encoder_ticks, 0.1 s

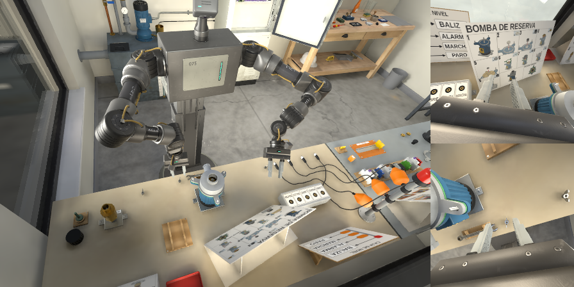R joints 91 28 -127 129 -57 -32 15, 398 -206 124, 19 5 -98, -19 -98 -9, 45. L joints 79 46 -94 115 -32 -44 -69, 618 180 259, 73 -31 -61, -39 -92 0, 36. Torso joints 868. Base. Camera 985 -350 1082, -57 31 -76, 36 93 11
3084,2369,602,3514,1403,1680,2215,45,2943,2566,973,3358,1678,1552,1261,36,868,0,0,2048

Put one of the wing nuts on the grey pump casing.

3014,2347,636,3448,1370,1737,2281,45,2942,2566,973,3358,1679,1552,1260,36,869,0,0,2048
